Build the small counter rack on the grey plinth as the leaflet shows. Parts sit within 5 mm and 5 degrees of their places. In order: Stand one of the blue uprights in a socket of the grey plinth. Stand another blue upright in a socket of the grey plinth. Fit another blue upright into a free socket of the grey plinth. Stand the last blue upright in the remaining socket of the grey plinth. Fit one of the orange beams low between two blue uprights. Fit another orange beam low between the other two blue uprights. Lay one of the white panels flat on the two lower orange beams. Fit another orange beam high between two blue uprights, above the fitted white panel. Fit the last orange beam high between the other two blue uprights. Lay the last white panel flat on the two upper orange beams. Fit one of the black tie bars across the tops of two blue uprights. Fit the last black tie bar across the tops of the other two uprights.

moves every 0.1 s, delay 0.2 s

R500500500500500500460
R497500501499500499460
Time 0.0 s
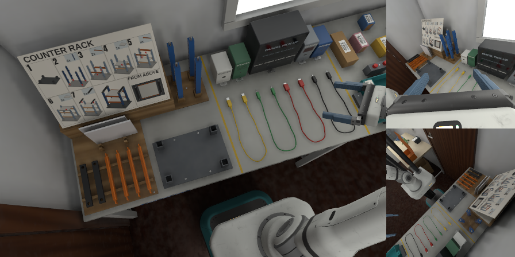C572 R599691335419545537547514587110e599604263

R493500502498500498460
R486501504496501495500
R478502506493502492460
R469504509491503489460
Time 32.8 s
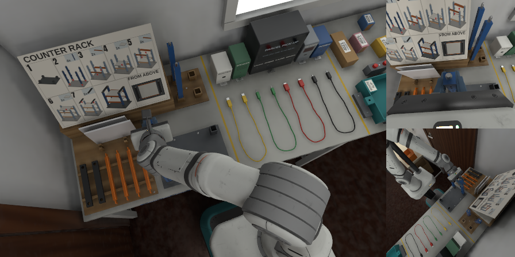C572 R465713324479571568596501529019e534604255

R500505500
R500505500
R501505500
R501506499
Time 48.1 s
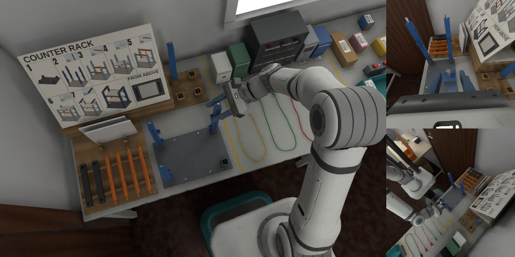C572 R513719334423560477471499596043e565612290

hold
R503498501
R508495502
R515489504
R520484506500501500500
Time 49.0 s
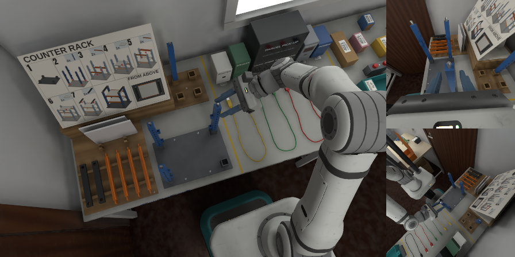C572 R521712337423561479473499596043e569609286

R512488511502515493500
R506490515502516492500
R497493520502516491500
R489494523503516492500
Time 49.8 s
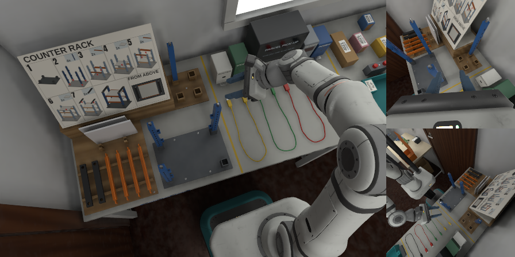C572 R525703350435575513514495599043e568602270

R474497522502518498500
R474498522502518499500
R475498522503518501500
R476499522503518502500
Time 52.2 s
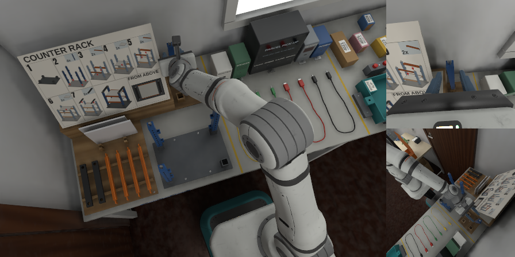C572 R480709386477559577596500528043e536615284

R495514518
R494516520
R494515519500499501500
R496511514
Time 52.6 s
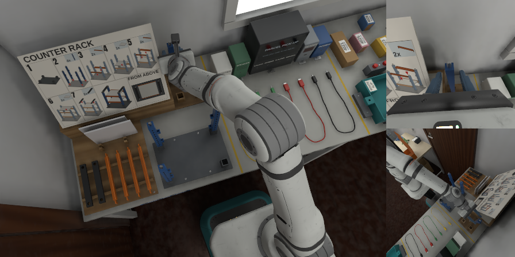C572 R479713392477560577596500528043e534619289

R498507509
R498503504
hold
R500499500
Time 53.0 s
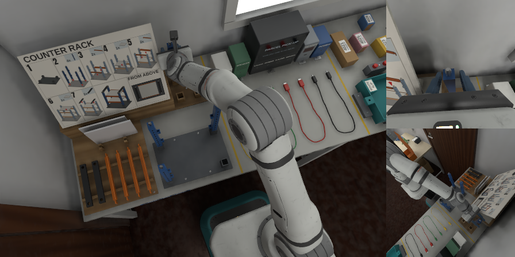C572 R477719398476560577596501529043e531625294

R501499500500500500460
R500499500500500500460
R500500500500500500460
R500500499
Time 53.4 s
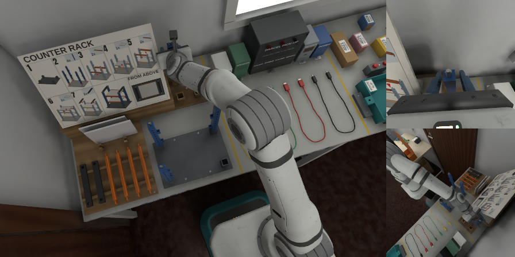C572 R477719398476559577596501529041e531625294

hold
hold
hold
hold
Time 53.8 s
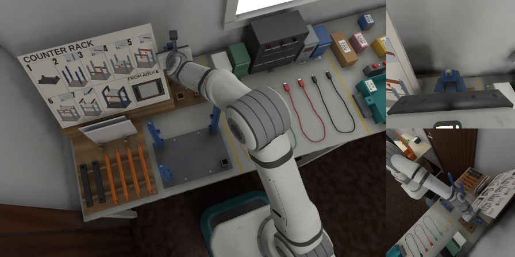C572 R477719398476559577596501529020e531625294

R500496500
R500491500
R501481500
R501474499
R502470498500500499500
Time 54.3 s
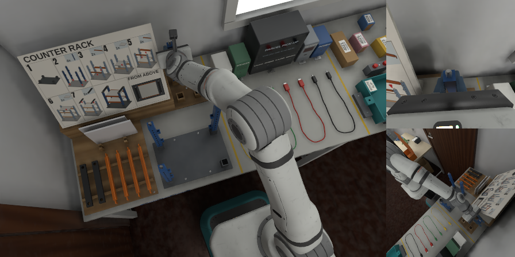C572 R477717398476560577596501529019e532624294

R504469496500498499500
R510474490499494498500
R517482484498490496500
R524490477498487495500
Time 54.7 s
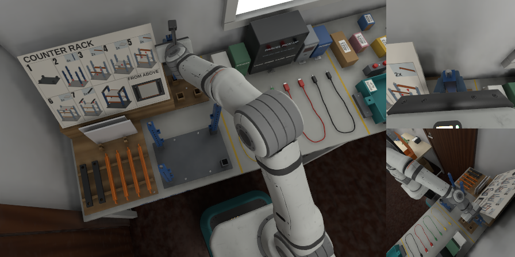C572 R478706397476560576595500530019e535619289

R529497471497485494500
R532500467497483494500
R534501466497482494500
R536502464497482495500
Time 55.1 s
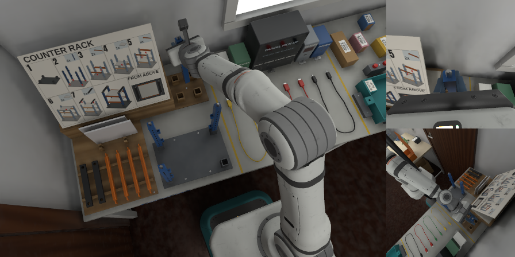C572 R487701388467564569588495547019e545611282

R537502463497482496500
R538502462498482497500
R538502462498482497500
R538501462498482498500
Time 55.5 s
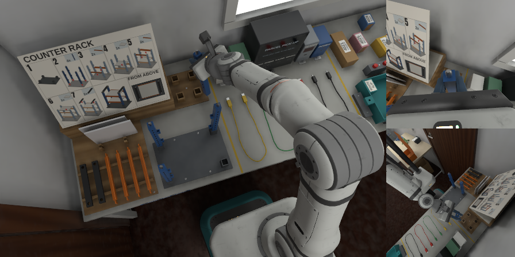C572 R502701374456569557572491568019e556604273

R538501461498483499500
R534500459498484500500
R528499457498483500500
R520499455498482501500
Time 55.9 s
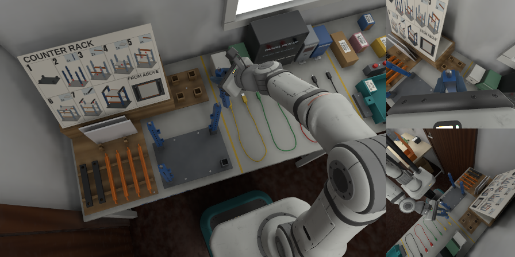C572 R518701358445572543552490585019e565600264

R514499454499482502500
R507498454499482502500
R501497455498481503500
R495497457498481504500
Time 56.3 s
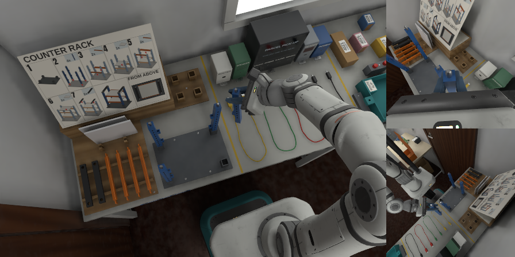C572 R528701339435571526530492595019e570597255

R493498460498481504500
R492498461498481504500
R492499462498481504500
R493502464497483505500
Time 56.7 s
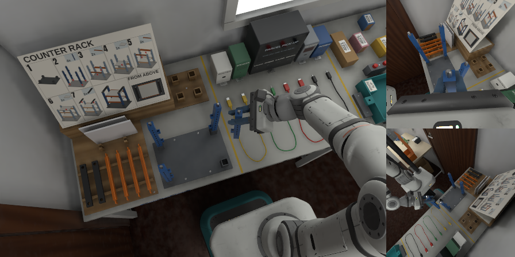C572 R527700321427568506503495600019e570596250

R495505468496485505500
R496508475497488504500
R497510483498491502500
R499511491
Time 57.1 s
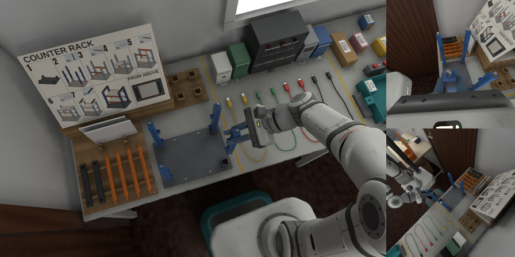C572 R524701305423562485479498598019e570597251

R500509497499499500500
hold
hold
hold
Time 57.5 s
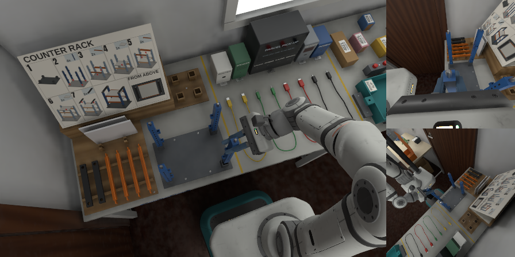C572 R523705301424561477471499596019e570598256

R501500500
R500502500
R500504499
R500505499500499500500
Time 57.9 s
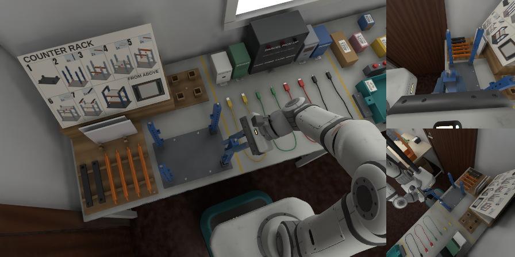C572 R523705301424561477471500596019e570598256

R500506499
R500506500500500500500
R500505500
R500505500
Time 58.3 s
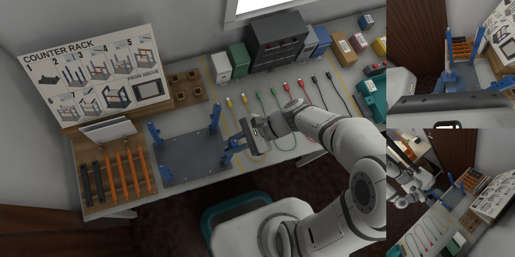C572 R523708300424561477470500596019e570598258

R500505500
R500505500
R501505500
R501505500
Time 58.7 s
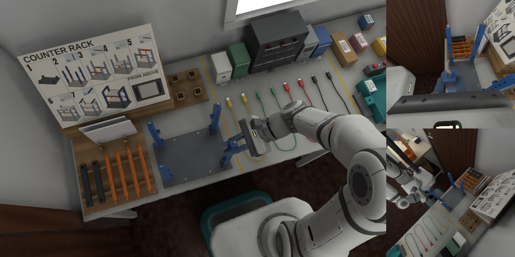C572 R523710300424561477471499596019e570599261

R500506500
R500506500
R500505500
R501505500
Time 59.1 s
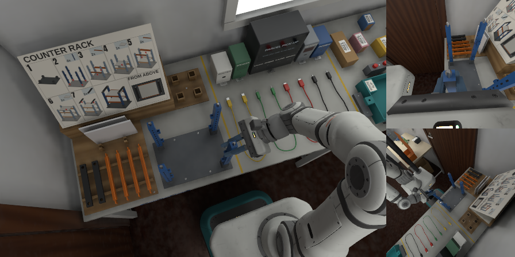C572 R523713300424560477471499596019e570600264

R501505500
R500505500
R500506500
R500506500
